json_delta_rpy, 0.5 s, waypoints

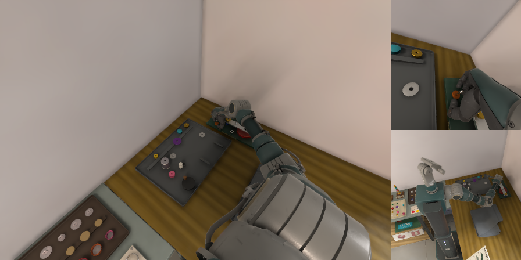R 477 -597 10, 6 8 -99, 91 -41 2, 17, tips 17 24 107, 17 69 107, 6 43 74, -10 40 65, -21 39 59. Base. Head -46 48. Camera 107 -63 682, 47 -48 -75, -72 -70 0

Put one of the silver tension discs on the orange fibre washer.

{"arm": {"position": {"x": 0.4, "y": 11.9, "z": 66.4}, "rotation": {"roll": -0.3, "pitch": 0.5, "yaw": 0.0}, "grip": 0.25, "thumb": {"thumb_x": 0.0, "thumb_y": -5.4, "thumb_z": -0.2}, "index": {"index_x": -1.0, "index_y": 5.0, "index_z": 0.0}, "middle": {"middle_x": 0.0, "middle_y": 0.2, "middle_z": -0.2}, "ring": {"ring_x": 0.0, "ring_y": 0.0, "ring_z": 0.2}, "little": {"little_x": 0.3, "little_y": 0.1, "little_z": -0.1}}, "base": {"forward": 0.1, "left": -0.1, "turn_left": 0.0}}
